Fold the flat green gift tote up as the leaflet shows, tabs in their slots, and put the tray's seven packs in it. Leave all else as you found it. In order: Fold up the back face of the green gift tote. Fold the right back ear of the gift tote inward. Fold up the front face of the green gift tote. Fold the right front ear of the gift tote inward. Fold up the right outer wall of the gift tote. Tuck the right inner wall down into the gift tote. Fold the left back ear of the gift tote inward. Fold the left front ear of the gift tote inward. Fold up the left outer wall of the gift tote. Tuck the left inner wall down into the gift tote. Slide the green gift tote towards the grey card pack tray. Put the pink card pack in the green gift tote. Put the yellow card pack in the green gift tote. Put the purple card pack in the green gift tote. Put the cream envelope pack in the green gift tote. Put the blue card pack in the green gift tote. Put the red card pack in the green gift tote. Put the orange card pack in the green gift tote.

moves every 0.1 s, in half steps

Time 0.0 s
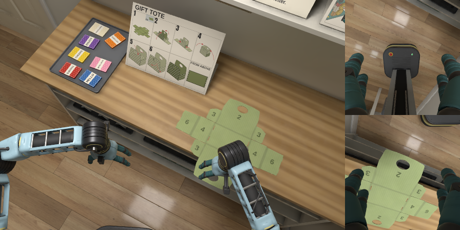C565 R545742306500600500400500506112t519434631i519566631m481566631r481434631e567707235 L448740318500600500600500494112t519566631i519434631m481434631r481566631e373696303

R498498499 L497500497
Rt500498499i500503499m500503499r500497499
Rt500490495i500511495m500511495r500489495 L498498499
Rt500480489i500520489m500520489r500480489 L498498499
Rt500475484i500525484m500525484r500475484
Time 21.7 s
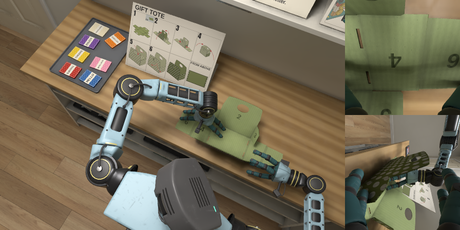C565 R582760322411517542485401507112t519434631i519566631m481566631r481434631e610749226 L537785370500600501410499544112t519594613i519405612m481406613r481595613e465706367

R513496591
R488494580e503518572 Lt500502498m500501501
R460496564e499514550
R452498543 Lr500500499
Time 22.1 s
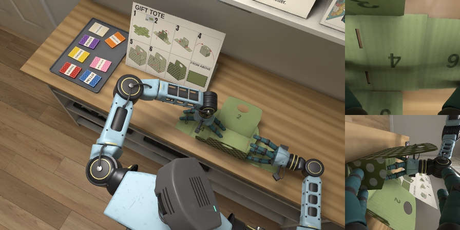C565 R582760336411517542485401508112t519434631i519566631m481566631r481434631e611753239 L537786370500600501410499544112t519594613i519405612m481405612r481593614e465706367

R465500522
Li500503502r500501498
R495500503
Rt499500500 Lm500503503r500503497
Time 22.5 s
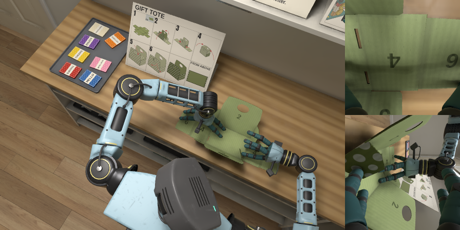C565 R577760339411518542484402508112t519434631i519566631m481566631r481434631e610754241 L537785370499600501410499544112t519594613i519405612m481405612r481592614e465706367

Li500503502m500503503
Lr500503497
Lm500504503r500503497
hold
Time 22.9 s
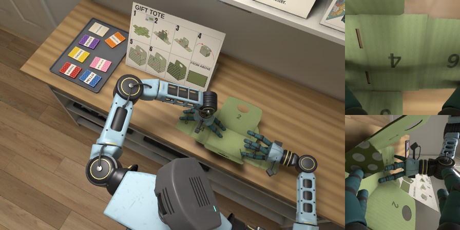C565 R577760339411517542484402508112t518434631i519566631m481566631r481434631e610754241 L537786370500600501410500544112t519595612i519406613m481406613r481594613e465706367

R515498495502502501500
R557496483505502507500
R599496472506502511500t501501501
R627496467507500514500 Li500501500m500502501
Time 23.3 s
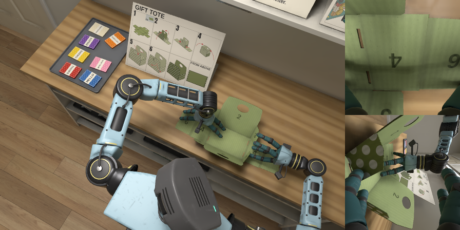C565 R588759336411513544488401506112t518434631i519566631m481566631r481434631e611754240 L537785370500600500410500544112t519595612i519407614m481407614r481595612e464706367

R637498471505500512500 L493502499m500501501
R640500476505500510500t500500499e519478548 L493476496
R641500482503500508500e521472567 L492446485i500499499
R639500481505500507500t500499499e523460589 L494422458500500503500t500501500m500500499r500501499
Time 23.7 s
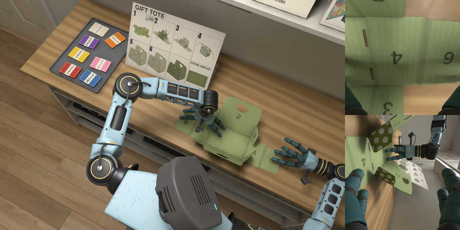C565 R613760332410506544495400503112t519434631i519566631m481566631r481434631e613751246 L536781369499600501410499543112t519594613i519409616m481407614r481594613e464704367

R623506480503500505500e518454604 L492412427500500500500m500499499
R583526485 L493414401498500499500t500499501r500501500
R541536493 L487430393498502499500t500499501i500498498m500497497
R513530498500500500500 L482460402e505438483
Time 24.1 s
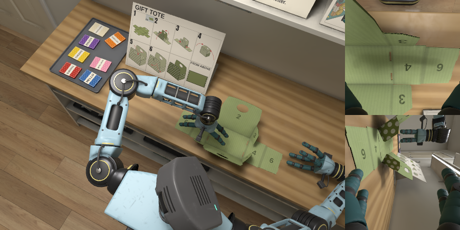C565 R627764330410503544497400502112t519434631i519566631m481566631r481434631e615745261 L536767353500600501410500544112t519594613i519408614m481408615r481595612e462696366

L477494416m500498498e520402462
L474520435497500500500e535384445
L475534449e543396439
L475540462e543422445
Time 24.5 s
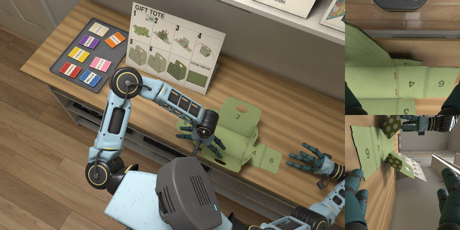C565 R628765330410503544497400501112t519434631i519566631m481566631r481434631e615744264 L532770342500600500410500544112t519594613i519408615m481408615r481595613e466679358

L478542470e546446450
L481544476e547462456
R486498504 L486540480e543476463
R465498512 L491526486
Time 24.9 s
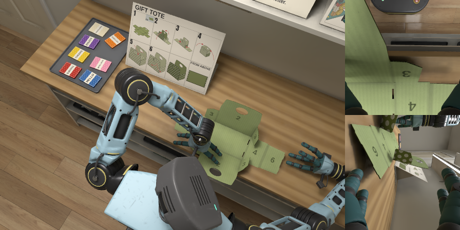C565 R627765330410503544497400502112t519434631i519566631m481566631r481434631e615744264 L530778338500600500410500544112t519594613i519408615m481408615r481595613e474670350

R443498522
R431498530
R437498527 L499490502
R457498518 L505468512
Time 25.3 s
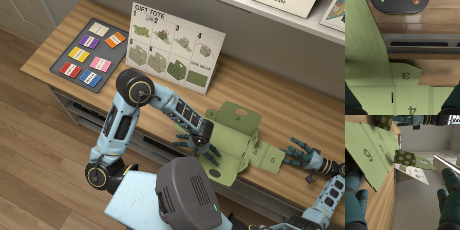C565 R617765335410504544497400502112t519434631i519566631m481566631r481434631e613750258 L529778338500600500410500544112t519594613i519408615m481408615r481595613e475670349

L513448527
R492498501 L518438543
L518450561
L513478586
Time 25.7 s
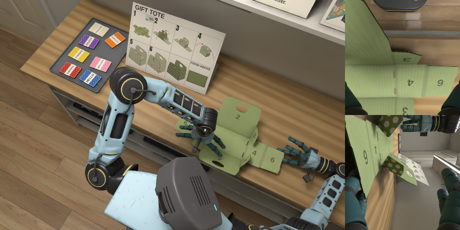C565 R615765336410503544497400502112t519434631i519566631m481566631r481434631e612751257 L533769346500600500410500544112t519594613i519408615m481408615r481595613e470669350

L504512602
L500542601502500501500
L497558582503500503500
L501566554505500504500
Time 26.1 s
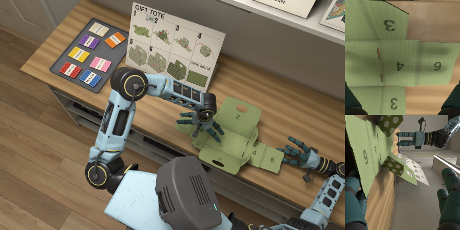C565 R615765336410503544497400502112t519434631i519566631m481566631r481434631e612751256 L533775362499600499410499544112t519594613i519408615m481408615r481595613e470676355

L502562528
L501552511
L500542503503500500500
L497536500
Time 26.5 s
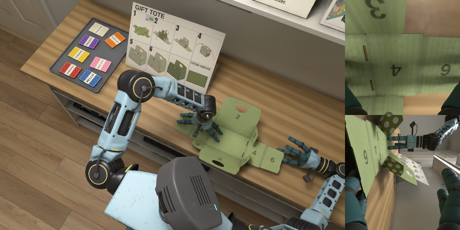C565 R615765336410503544497400502112t519434631i519566631m481566631r481434631e612751256 L534784364497600501410497544112t519594613i519408615m481408615r481595613e474682357

L498530499
Li500498498m500498498
L497518497i500498498m500498498
Lr500499500
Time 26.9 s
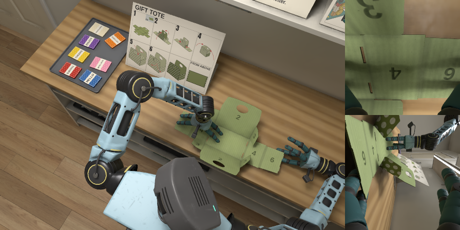C565 R615765336410503544497400501112t519434631i519566631m481566631r481434631e612751257 L534786364500600500410500544112t519595612i519406613m481406613r481595612e474683358

Li500498498m500498498
hold
R497498500
R471500493e501506469 Lt500499501
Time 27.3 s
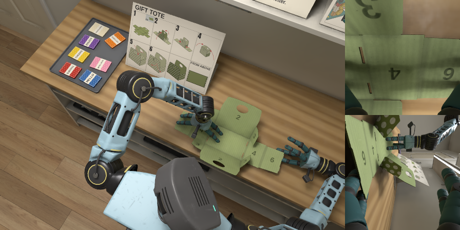C565 R615765336410503544497400502112t519434631i519566631m481566631r481434631e612751257 L533786364500600501410500544112t519595612i519405613m481405613r481594613e474683358

R438498483
R414490480 Lt500498501
R410478485
R419458498
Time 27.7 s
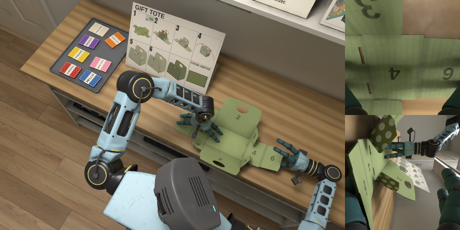C565 R601763333411504544496400502112t519433631i519566631m481566631r481434631e611754245 L533786364499600501410499544112t519593614i519405612m481405612r481593614e474683358

R430440513 Lr500501499
R434434524
R430442532e502500504 Lt500501498r500502498
R422460538t500501501e498506511
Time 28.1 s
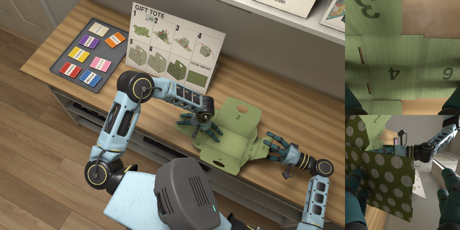C565 R590753337410504544496400502112t519433631i519566631m481566631r481433631e611754242 L533786364499600501410499544112t519592614i519405612m481405612r481594613e474683358

R416478541e493512517 Lt500502498
R416494541497500495500 Lt500503497
R419504538493500486500 Li500500501
R423500536485500468500 Lm500500501r500502498
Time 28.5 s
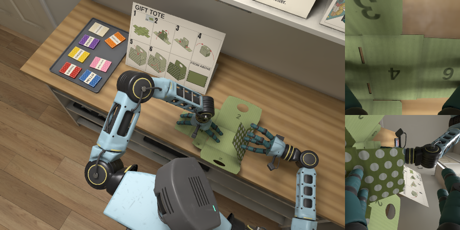C565 R576752344411510544491400505112t519433631i519566631m481566631r481434631e610755245 L533786364499600501410499544112t519593614i519404611m481405612r481594613e474683358

R427488535477500451500 Lt500503497
R431478533470500437500t499502500
R433474531469500433500 L500512497i500503502
R441490528474502445500t499500500 Li500504503m500503503
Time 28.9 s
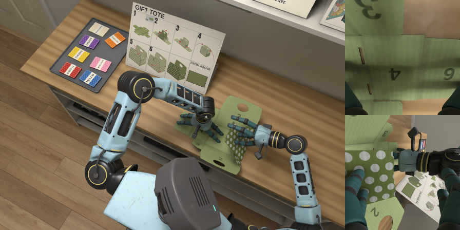C565 R564750350420547538458412520112t518435631i519566631m481566631r481433631e615748254 L534786364499600501410499544112t519595613i519403611m481403610r481595612e475683358

R452512524483502464500t500499500 Lm500504503
R470536516492502482500 Li500503503m500504503
R482550508 Li500503502m500504503
R501522498502500501500r500501500 Li500503502
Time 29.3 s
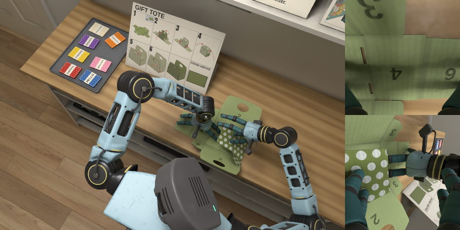C565 R559755352426558536448418525112t518435632i519566631m481566631r481435632e615745261 L534786364500600500410500544112t519595612i519405613m481405613r481595612e474683358

R518478492505500510500
R554448475510500522500t501498499 Lr500499500
R588440460517500536500t501498499r500499500 Lt500501499
R617458451523504544500r500499500e508500412
